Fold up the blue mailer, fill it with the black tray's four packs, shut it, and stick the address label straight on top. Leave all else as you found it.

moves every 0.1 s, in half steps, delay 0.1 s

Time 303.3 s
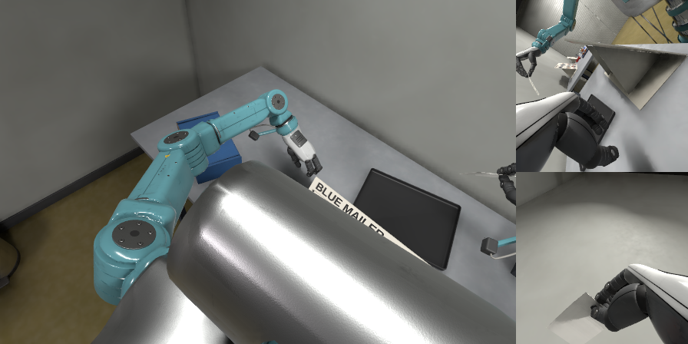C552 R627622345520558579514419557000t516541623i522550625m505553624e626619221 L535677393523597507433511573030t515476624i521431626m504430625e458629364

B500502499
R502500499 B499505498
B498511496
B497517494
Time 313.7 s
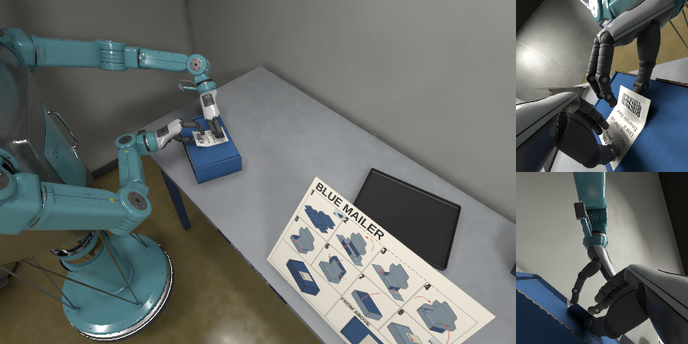C552 R449685435577557528555418516027t516524625i521566625m504566625e418665348 L465688443523597495477511597028t516474624i521431626m504430625e382636476

R461498485 Lt498506501
R458498486t498502499
R461498485 Lt497507501
R469498490 Lt496508501
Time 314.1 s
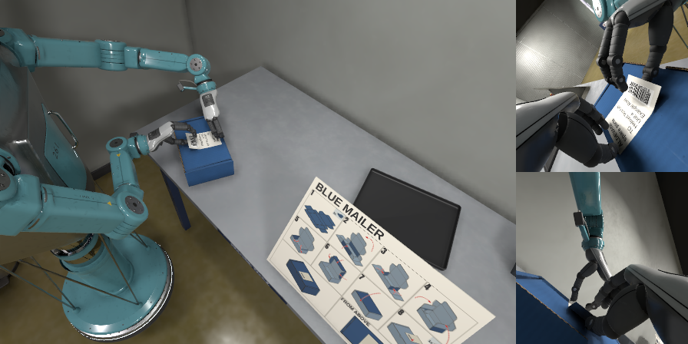C552 R442685432577557528555418516025t516526625i521566625m504566625e415667346 L465688443523597495477511597027t517473624i521431626m504430625e382636476

L499512502
Rt500501500 Lt497508501
hold
R502500501t501500500 Lt497508501
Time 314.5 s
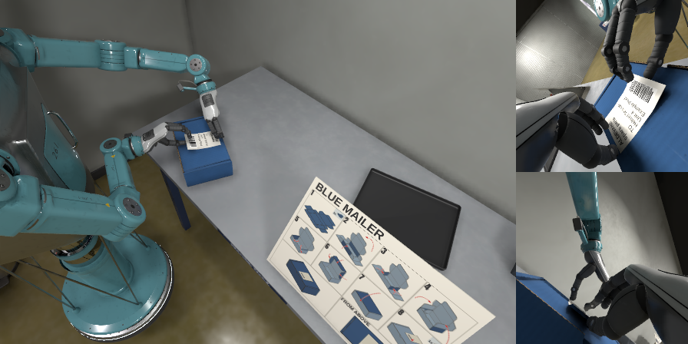C552 R439685431577557528555418516024t514527624i521566625m504566625e414668346 L465688443523597495477511597028t515474624i521431626m504430625e382636476

hold
hold
R489502496
R477502493e478514490 Lt497508501
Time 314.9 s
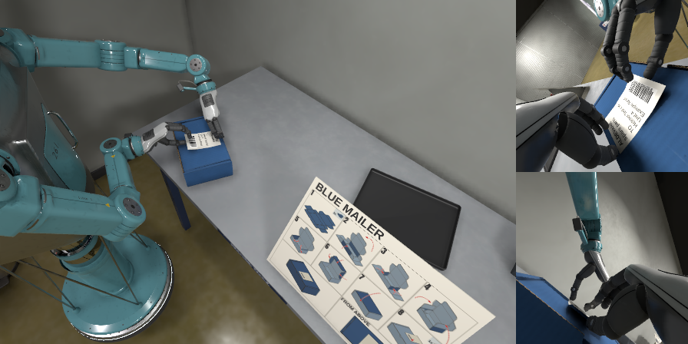C552 R439684431577557528555418516024t515527624i521566625m504566625e414668346 L465688443523597495477511597029t515475624i521431626m504430625e382636476

R469502490e469520486
R473500492e474516490 Lt498509502
R484500496
Lt498509501
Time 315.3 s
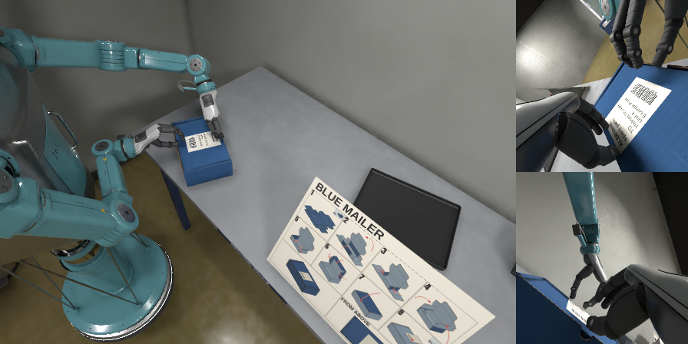C552 R433684429577557528555418516024t515527624i521566625m504566625e409671344 L465687443523597495477511597029t515475625i521431626m504430625e382636476

R500500500
hold
Lt498509501
R509498504498500499500t500504500i500496500m500496500
R525490507496500499500
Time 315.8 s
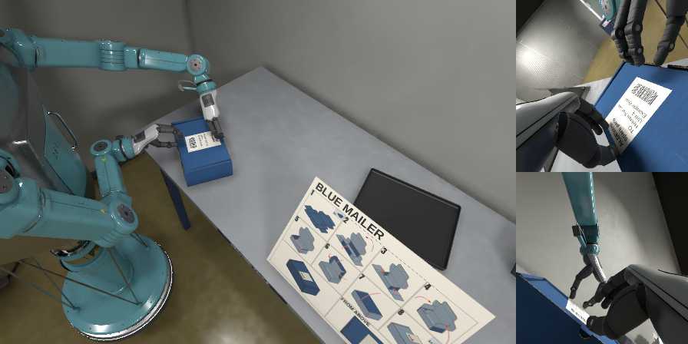C552 R432684429577557528555418516024t515527624i521566625m504566625e409671343 L465687443523597495477511597029t515475624i521431626m504430625e382636476

R551488517494500498500t500504500i500496500m500496500
R581496529i500499500m500499500
R591508531t501509498i500495499m500497499
R577520527t499500500i501500500m501500500e526480516
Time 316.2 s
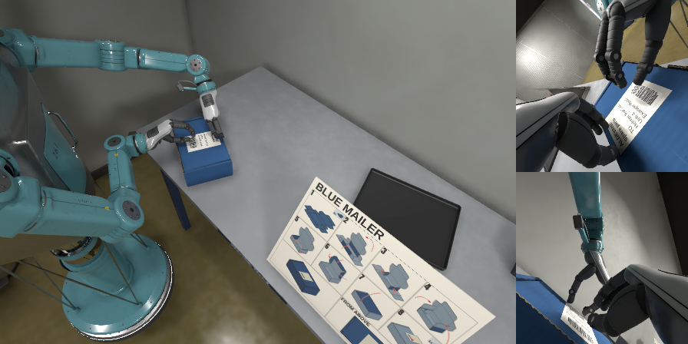C552 R445683433578557526554418519015t515531624i521562625m504562625e413669345 L465687443523597495477511597029t515475625i521431626m504430625e382636476

R551528517t500506498i500496499m500498499
R522528509t499497501i500501501m500501501 Lt499509501
R496520500t500502500i500499500m500499500
R477510493499500502500t501505499i500496499m500498500
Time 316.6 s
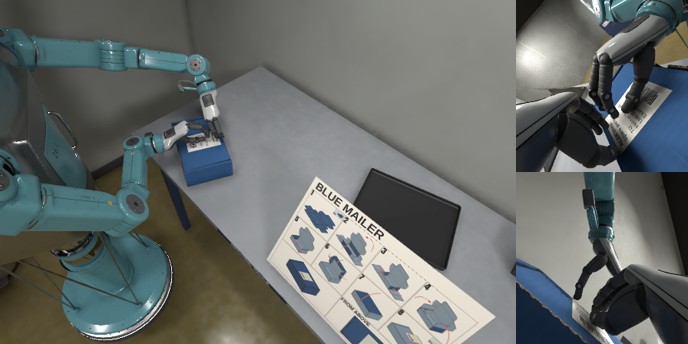C552 R454687436578557527554418518008t515537623i521560625m504561625e416666348 L465687443523597495477511597029t515475624i521431626m504430625e382636476

R468508490t500493502i500501500m500500501
R464504488t499490503m500501501
R464502488t499488503
R465504486t499488503m500501500
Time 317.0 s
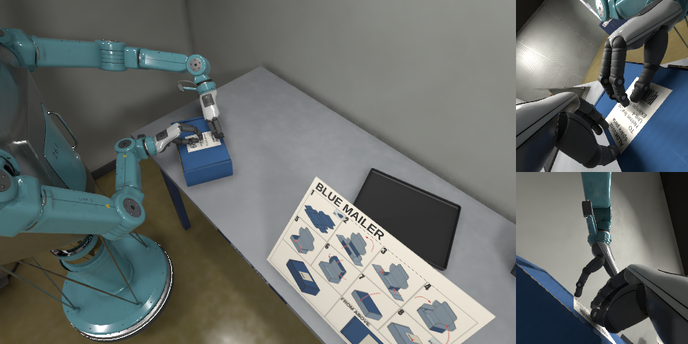C552 R447688434578557527554418518007t516538623i521560625m504561626e413668346 L465687443523597495477511597029t515475625i521431626m504430625e382636476

R472506489t499487503
Rt499487503
Rt499486503
hold
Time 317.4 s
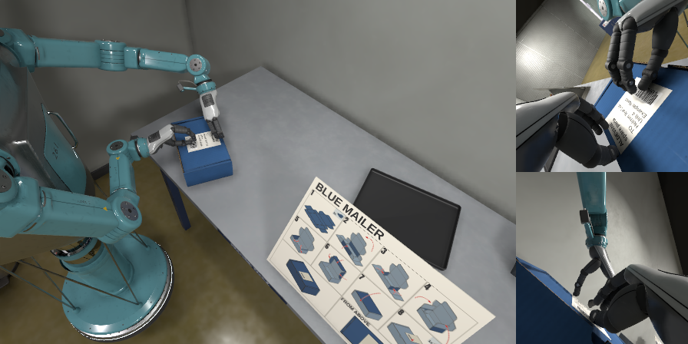C552 R442688432578557527554418518009t515537624i521561625m504561626e411670345 L465687443523597495477511597029t515475625i521431626m504430625e382636476

Rt499485502 Lt499510500
R498504499t499484502 L500508506
R494482498t499483502e509496499 L500486506
R492458493t499481502i500503500m500502499 L498460512t499512501i500496500m500497500
R505448470t500479500i500509500m500508499 L489446530t500507500i500491500m500491500
R521454446t500491499i500514500m500513500 L477452553t501507500i500486500m500486500
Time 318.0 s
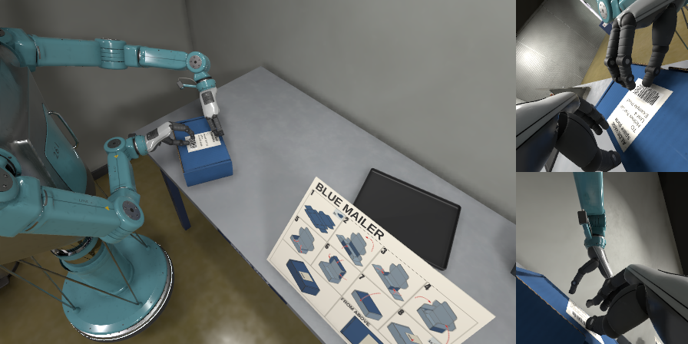C552 R441683432577557527554418519024t514523626i521561625m504562625e413669344 L465684444523597495477510597039t514485625i521430626m504430625e382634477

R535462430t501494499i500517501m500516501 L470462572t501509500i500483500m500483500
R542466424t500494499i500517500m500518500e548492426 L467468580t501513500i500482500m500483500
R543468420t500489500i500517500m500518500e547486422 L466470583t501516500i500482500m500483500e470476534
R543470420t500485500i500517500m500518500e541482421 L465470585t500517498i500484498m500483499e473474530
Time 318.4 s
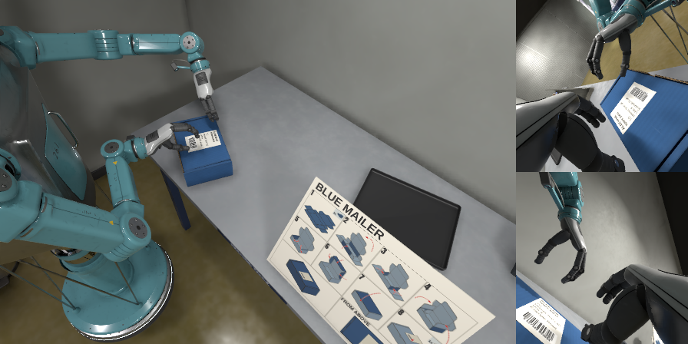C552 R447675418577558527555418519053t515511625i521580626m504579626e421669331 L459675458523597495477511597069t515495625i521411626m504411626e376631484

R543470420t501484500i500515501m500518500e535480419 L465468585t500511498i500490498m500488500e475476525
R543470420t501485499i500514499m500516500e531476418 L466470583e479478522
R543468420i500509498e528470416 L468468584m500498500
R541470426e524468421 L467470580
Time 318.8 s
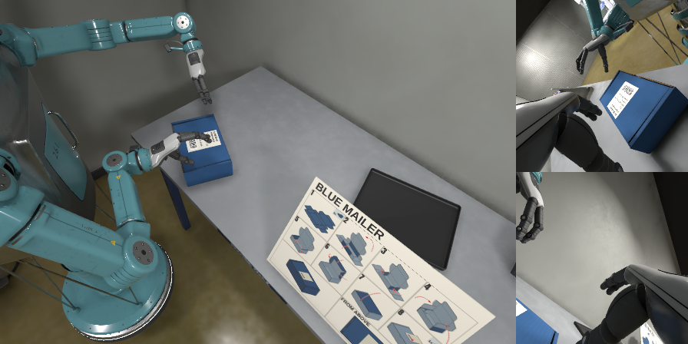C552 R457668401577558527554418519094t515492624i521601626m504602626e429664313 L452668475523597494478511597096t515511623i521395624m504394626e370626490

R526480454 L479482550
R508494484t500499500
R501500498
hold
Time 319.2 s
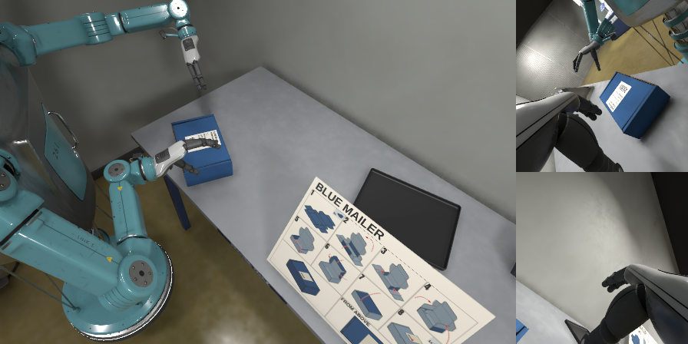C552 R462664391577557527554418519096t515488623i521605624m504607626e432660303 L448664486523597494478511597096t515512623i521394624m504394625e368623493

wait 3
R500502500
hold
L502502501
hold
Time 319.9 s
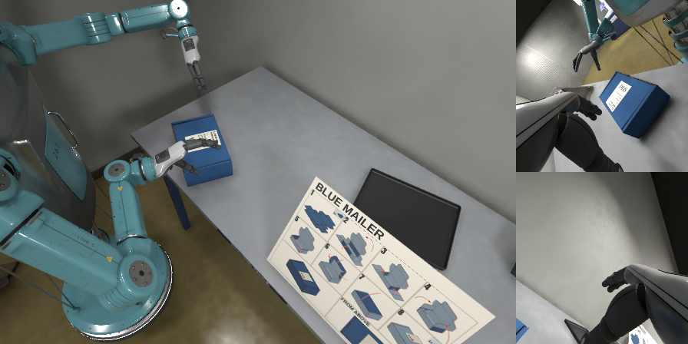C552 R462664391578557526554418519096t515488623i521605624m504607626e432660303 L448664486523597495477511597096t515512623i521394624m504394625e368623492

L500500500
hold
hold
hold
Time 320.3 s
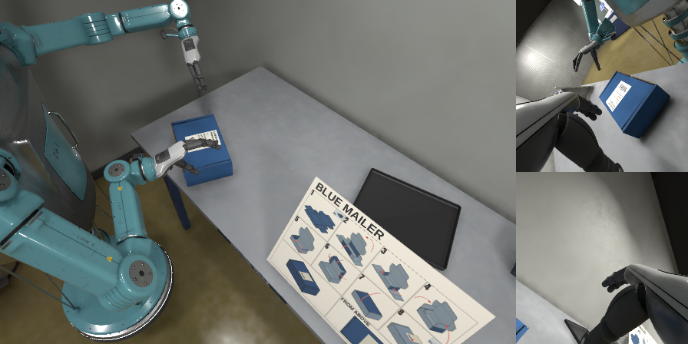C552 R462664391578557526554418519096t515488623i521605624m504607626e432660303 L448664486523597495478511597096t515512623i521394624m504394625e368623492

hold
hold
hold
hold
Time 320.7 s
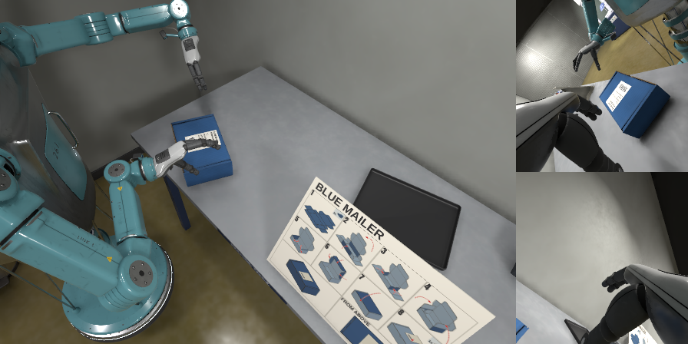C552 R462664391578557526554418519096t515488623i521605624m504607626e432660303 L448664486523597495477511597096t515512623i521394624m504394625e368623492

hold
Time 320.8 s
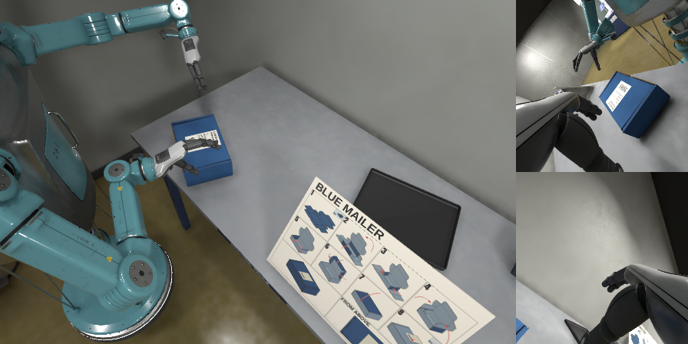C552 R462664391578557526554418519096t515488623i521605624m504607626e432660303 L448664486523597495477511597096t515512623i521394624m504394625e368623492

hold
hold
hold
hold
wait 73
done
